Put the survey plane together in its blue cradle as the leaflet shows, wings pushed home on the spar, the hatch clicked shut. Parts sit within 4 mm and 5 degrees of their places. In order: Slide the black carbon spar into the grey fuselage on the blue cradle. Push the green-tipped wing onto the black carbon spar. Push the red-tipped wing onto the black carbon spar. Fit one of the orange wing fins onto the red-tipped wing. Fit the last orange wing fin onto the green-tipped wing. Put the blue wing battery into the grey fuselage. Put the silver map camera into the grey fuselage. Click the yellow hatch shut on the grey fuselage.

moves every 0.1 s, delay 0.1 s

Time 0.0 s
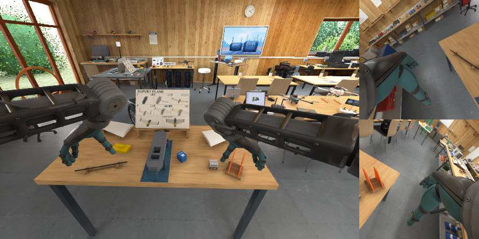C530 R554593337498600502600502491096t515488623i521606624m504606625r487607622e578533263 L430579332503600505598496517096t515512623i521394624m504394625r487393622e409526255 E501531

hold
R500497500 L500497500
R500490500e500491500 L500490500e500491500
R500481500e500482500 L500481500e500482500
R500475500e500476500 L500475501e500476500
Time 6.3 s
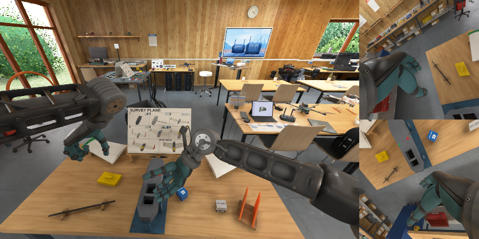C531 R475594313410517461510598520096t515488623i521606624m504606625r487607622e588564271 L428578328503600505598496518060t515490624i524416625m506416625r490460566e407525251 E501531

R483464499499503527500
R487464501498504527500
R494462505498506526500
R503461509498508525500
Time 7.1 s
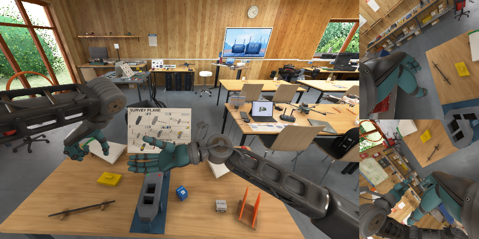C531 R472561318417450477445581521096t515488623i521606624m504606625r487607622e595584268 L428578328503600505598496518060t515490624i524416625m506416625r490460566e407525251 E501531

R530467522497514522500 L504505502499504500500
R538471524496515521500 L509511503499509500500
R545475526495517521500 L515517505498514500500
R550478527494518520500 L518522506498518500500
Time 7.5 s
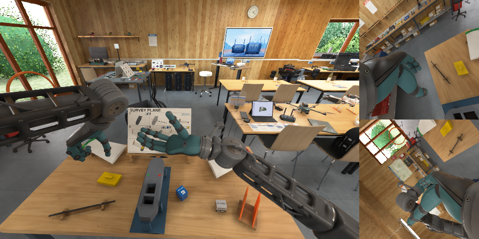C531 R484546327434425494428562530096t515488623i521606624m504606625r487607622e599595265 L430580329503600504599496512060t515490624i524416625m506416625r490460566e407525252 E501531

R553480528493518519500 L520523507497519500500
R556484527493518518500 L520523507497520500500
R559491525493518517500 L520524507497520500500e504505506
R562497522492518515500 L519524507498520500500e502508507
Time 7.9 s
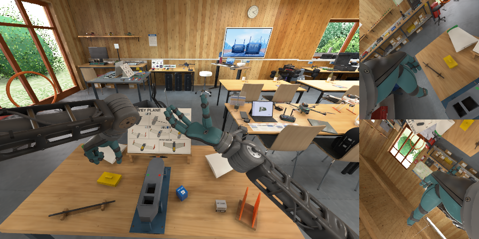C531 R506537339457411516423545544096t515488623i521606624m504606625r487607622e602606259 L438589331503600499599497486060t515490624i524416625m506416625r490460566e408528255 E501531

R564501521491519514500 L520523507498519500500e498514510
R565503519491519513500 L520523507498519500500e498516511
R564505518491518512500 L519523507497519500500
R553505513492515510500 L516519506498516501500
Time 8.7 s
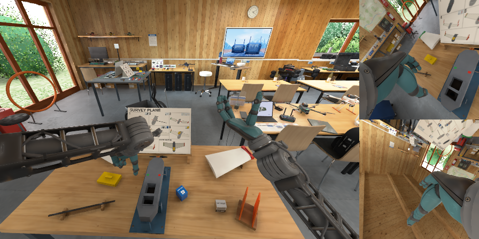C531 R548538353494410543433535566096t515488623i521606624m504606625r487607622e608616249 L450603335501600492585495447060t515490624i524416625m506416625r490460566e409535260 E501531

R502501500500501501500 L501501500500501500500
R523506502496506503500e504505492 L507508502499507501500
R547512504492513506500e511507484 L514516505499514501500
R563516504489517508500 L518520505498516501500
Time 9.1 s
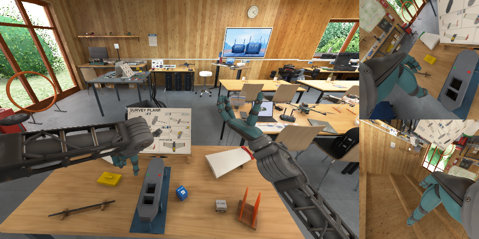C531 R550539353498410544434535567096t515488623i521606624m504606625r487607622e608617248 L450604336500600492583496444060t515490624i524416625m506416625r490460566e409535260 E501531

R566518503489518509500 L516518504498514501500
R565520500488518508500 L510512504499511501500
R564523497487518507500 L507509503500508501500
R563524491485518507500 L509510503499509501500
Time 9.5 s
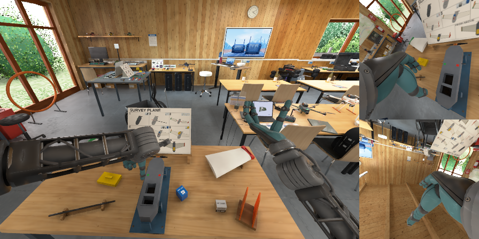C531 R577547355519419556448540575096t515488623i521606624m504606625r487607622e615618240 L456611337496599490570495429060t515490624i524416625m506416625r490460566e411538263 E501531

R562526488484517507500e523489474 L513515504499513501500
R559527484483517505500 L517519506498517502500
R555530481481517504500 L518522506499519502500
R549530477479516503500 L520522506499519502500e509509507
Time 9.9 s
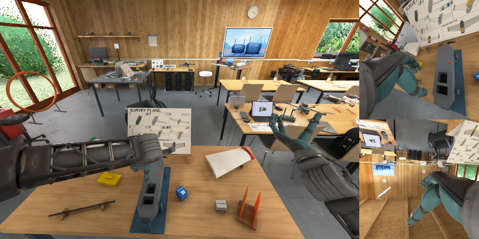C531 R603558351540435565462553576096t515488623i521606624m504606625r487607622e625614229 L461617339493599489557495418060t515490624i524416625m506416625r490460566e413541265 E501531

R543530474477513502500 L519523506499519502500e509508506
R535528473476511501500 L519522506499519503500
R526525474477508500500 L519522505499520502500e504516508
R515521479481505499500 L520521506500520502500e501521509
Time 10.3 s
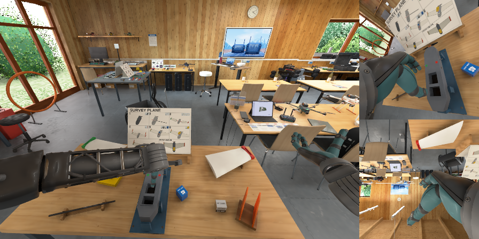C531 R621571341555458572475574563096t515488623i521606624m504606625r487607622e635602217 L469626342486599490533495406060t515490624i524416625m506416625r490460566e417545268 E501531

R508514485486502499500 L519522506500520502500e502521509
R503509490490501500500 L519522506501519503500
R501507492492500500500 L519522506501519503500
R498510488488498498500 L519523505501519503500
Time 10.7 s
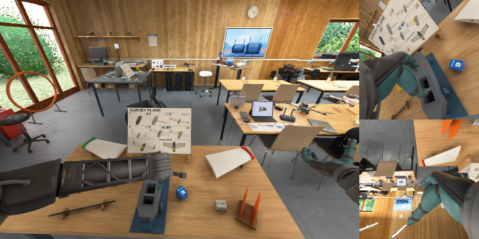C531 R626578335557473577478586546096t515488623i521606624m504606625r487607622e639594211 L476635344481598495506496400060t515490624i524416625m506416625r490460566e418552271 E501531

R496514482482496497500 L518522505501519503500
R490516478478493496500 L519522505501520502500
R483515478478490496500 L519523505501520502500e510512505
R478514479478487495500 L518523505502519503500e509513504
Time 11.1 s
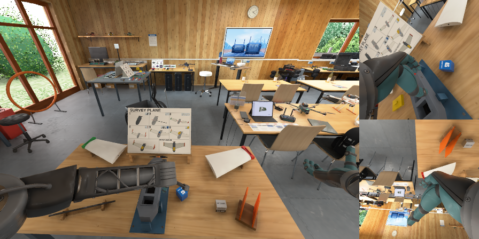C531 R624584328552489584480595525096t515488623i521606624m504606625r487607622e641586208 L484644347476597502479496402060t515490624i524416625m506416625r490460566e421558274 E501531

R475512480479484495500 L519522505503519503500e508518505
R474509481481482495500 L519522505503519502500e502524504
R474507480483481496500 L519522505503519502500e504524504
R483509475484481496500 L518523505503519502500e504524503
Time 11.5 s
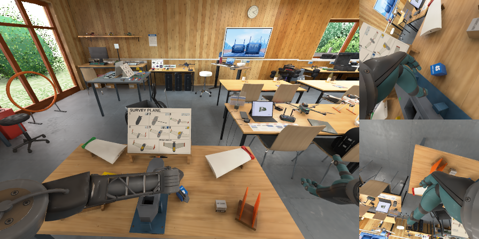C531 R613590320534512593486599493096t515488623i521606624m504606625r487607622e641581205 L491653349474596512454498411060t515490624i524415625m506416625r490460566e425565276 E501531

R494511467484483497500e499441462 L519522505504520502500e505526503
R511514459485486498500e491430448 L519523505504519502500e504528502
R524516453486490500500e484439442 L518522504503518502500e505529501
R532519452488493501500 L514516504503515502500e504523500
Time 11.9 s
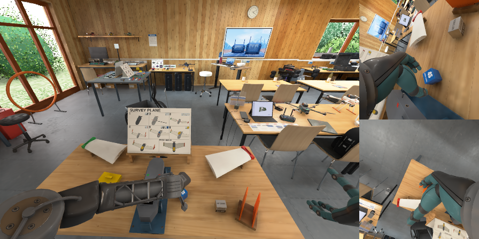C531 R609595308512532594495595469096t515488623i521606624m504606625r487607622e640562192 L499662352475594523432500427060t515490624i524415625m506416625r490460566e427576277 E501531

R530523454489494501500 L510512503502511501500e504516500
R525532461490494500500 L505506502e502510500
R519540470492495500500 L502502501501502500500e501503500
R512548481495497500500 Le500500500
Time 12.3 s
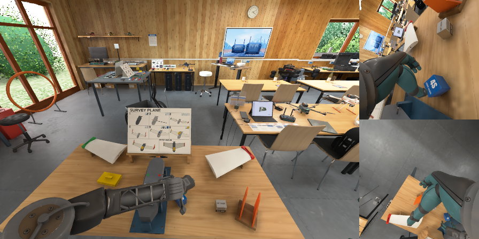C531 R621605289504546589498589455096t515488623i521606624m504606625r487607622e633548173 L504667353477593529421500439060t515490624i524415625m506416625r490460566e428583277 E501531

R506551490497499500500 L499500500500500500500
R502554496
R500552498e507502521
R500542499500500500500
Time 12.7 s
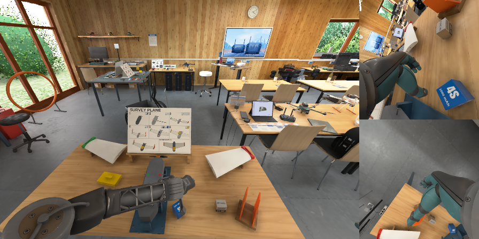C531 R624625284501550587499587450096t515488623i521606624m504606625r487607622e633548174 L503667353477593530421500439060t515490624i524415625m506416625r490460566e428583277 E501531

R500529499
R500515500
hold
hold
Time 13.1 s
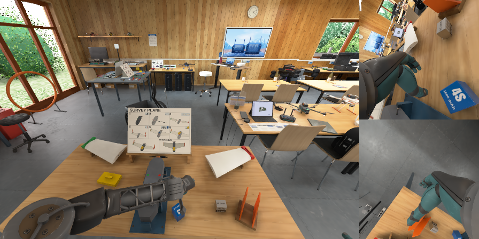C531 R624639284501550587500587450096t515488623i521606624m504606625r487607622e635550179 L503668353477593530421500439060t515490624i524415625m506416625r490460566e428583277 E501531

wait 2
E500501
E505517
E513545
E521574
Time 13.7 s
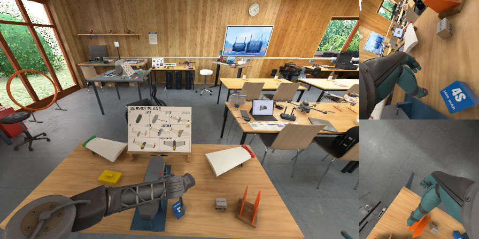C531 R624638284501550587499587450096t515488623i521606624m504606625r487607622e635549179 L504667353477593530420500439060t515490624i524415625m506416625r490460566e429583277 E501532

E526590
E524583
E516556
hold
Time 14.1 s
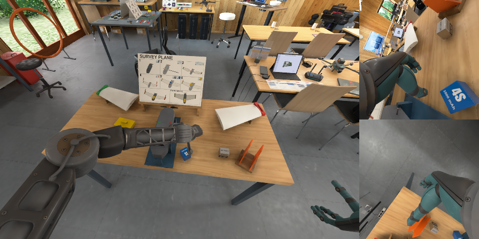C549 R632628274509550586495587450096t515488623i521606624m504606625r487607622e633539168 L519657354480593532415500447060t515490624i524415625m506416625r490460566e437572286 E507551

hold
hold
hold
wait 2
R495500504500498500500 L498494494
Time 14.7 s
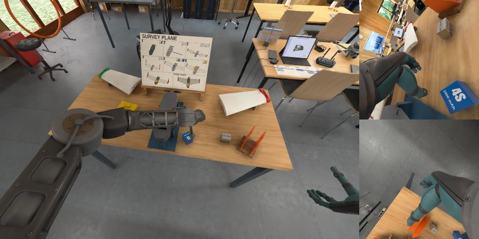C555 R632630276510550586494587450096t515488623i521606624m504606625r487607622e632541171 L519659358481593532415500448060t515490624i524415625m506416625r490460566e437574290 E508555

R488500509500495500500 L496489487
R475501517499491499500 L493486481500501500500
R466501524499487498500 L492487479
R463501527499486498500 L493491480500501500500
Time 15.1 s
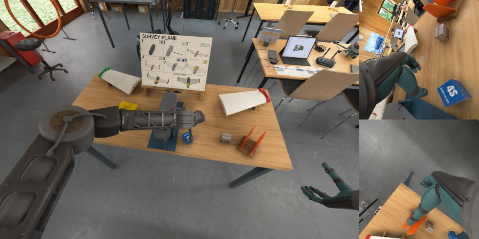C555 R625630281503551586499586449096t515488623i521606624m504606625r487607622e634544173 L518655352481593532414500449060t515490624i524415625m506416625r490460566e432572290 E508555

R470501522499489499500 L494496481500501500500
R495500504500498500500 L492506474500502500500
R521500485501508501500 L489512466
R535499474501513501500 L490516468499502500500e485506498
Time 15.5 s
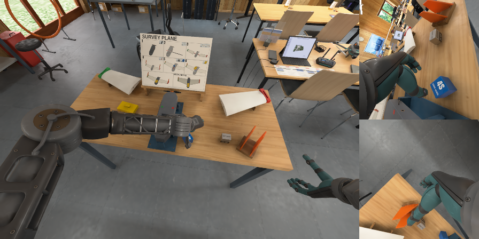C555 R615630281498551586504586449096t515488623i521606624m504606625r487607622e632552174 L514655341483593534412501453060t515490624i524415625m506416625r490460566e423570291 E508555

R535499474501513501500 L494514478
R528499481501510501500 L497509491
R519499487501507501500
R509500493
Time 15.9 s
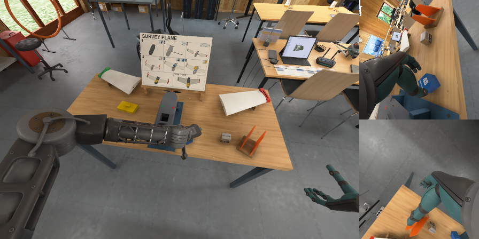C555 R631630277508550586496587450096t515488623i521606624m504606625r487607622e633542172 L513659335482593533413500452060t515490624i524415625m506416625r490460566e421573289 E508555

hold
hold
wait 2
L498506503
L497511505
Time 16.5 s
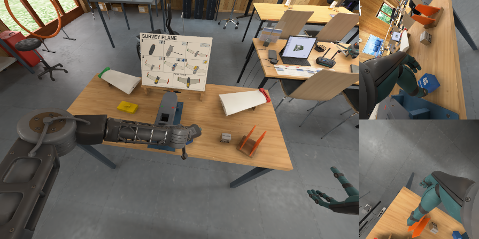C555 R632630276510550586495587451096t515488623i521606624m504606625r487607622e632540171 L513659335482593533413500452060t515490624i524415625m506416625r490460566e421573289 E508555

L496517506
L497517506
L497517506
L497514505500501499500
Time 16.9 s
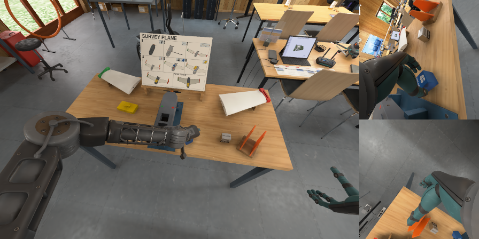C555 R632630276510550586495587451096t515488623i521606624m504606625r487607622e632540171 L511665337482593532413500451060t515490624i524415625m506416625r490460566e421576289 E508555

L498509503
hold
hold
hold
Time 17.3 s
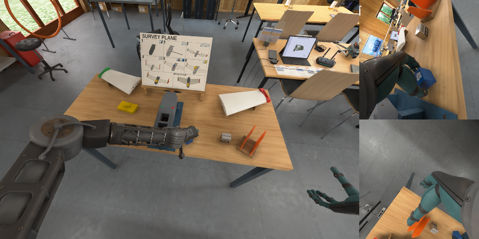C555 R632630276510550586495587451096t515488623i521606624m504606625r487607622e632540171 L511669339483593533412501452060t515490624i524415625m506416625r490460566e421579288 E508555

Lt500494500i500505500m500505500
hold
Li500505500m500505500
Lt500496500i500505500m500505500
Lt500496500i500505500m500505500
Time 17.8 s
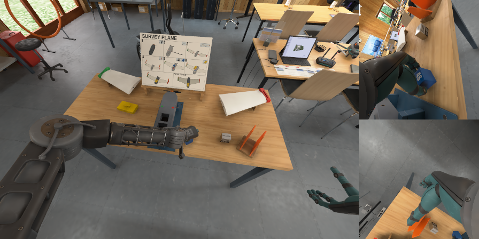C555 R632630276510550586495587451096t515488623i521606624m504606625r487607622e632541171 L511669339483593533412501452050t515485624i524420625m506420625r490460566e421579288 E508555

Li500505500m500505500
Lt500496500i500505500m500505500
Lt500501500i500501500m501500500
Lt500492499i500503499m500503499r500500499
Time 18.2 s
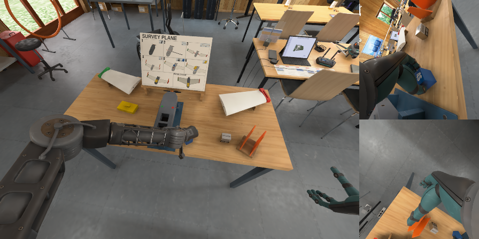C555 R632630276510550586495587451096t515488623i521606624m504606625r487607622e632541171 L511669339483593533412501452042t515482625i524426626m506426625r490460566e421579288 E508555

Lt501483497i499507499m500506498r500500497
Lt502477495i499510498m499510497
Lt502479495r500500497
Lt502479495i499512498m500511497r500500497
